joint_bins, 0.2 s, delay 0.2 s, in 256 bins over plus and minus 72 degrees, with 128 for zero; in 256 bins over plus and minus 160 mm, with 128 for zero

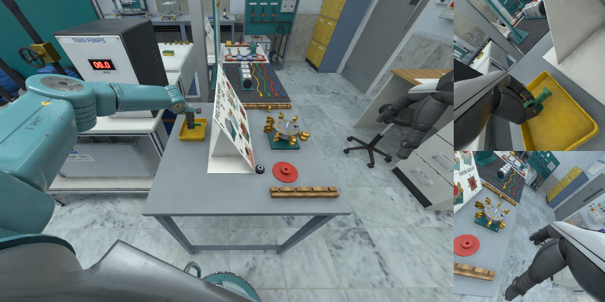R joints 105 53 -72 117 72 -92 60, 497 -222 1147, 0 0 -100, 100 0 0, 96, tips 15 -12 123, 21 106 124, 4 106 125. L joints 97 44 -116 65 67 -42 60, 655 397 895, 0 0 -100, -94 -34 0, 2, tips 14 -39 124, 21 -56 125, 2 -56 125. Torso joints 310. Base. Camera 142 27 1364, 64 23 -74, 34 -94 0

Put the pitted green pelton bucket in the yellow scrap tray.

128 128 128 128 128 128 128 255 128 128 128 128 128 128 128 128 128 128 128 128 128 128 128 128 0 128 128 128 128 128 128 128 128 128 128 128 128 128
